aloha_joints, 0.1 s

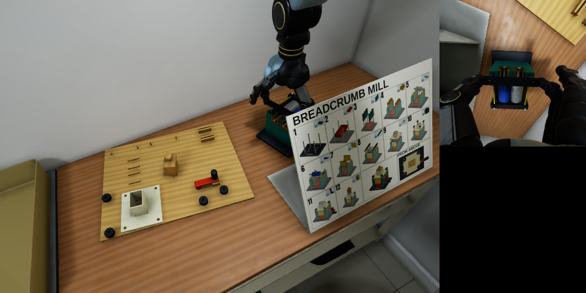R joints 6 38 -2 110 1 31 -24, 684 -97 149, 2 -2 -100, 97 26 2, 109, tips 0 -70 176, 30 94 176, 0 63 178, -30 105 172. Torso joints 626. Base. Camera 220 311 653, 62 -25 -74, -45 -89 -8
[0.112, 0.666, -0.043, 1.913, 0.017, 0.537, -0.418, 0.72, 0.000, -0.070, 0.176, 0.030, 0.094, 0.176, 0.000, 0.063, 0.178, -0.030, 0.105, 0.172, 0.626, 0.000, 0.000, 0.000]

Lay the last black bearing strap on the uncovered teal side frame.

[0.113, 0.671, -0.042, 1.913, 0.017, 0.532, -0.419, 0.62, 0.000, -0.055, 0.177, 0.030, 0.094, 0.176, 0.000, 0.041, 0.178, -0.030, 0.108, 0.170, 0.626, 0.000, 0.000, 0.000]
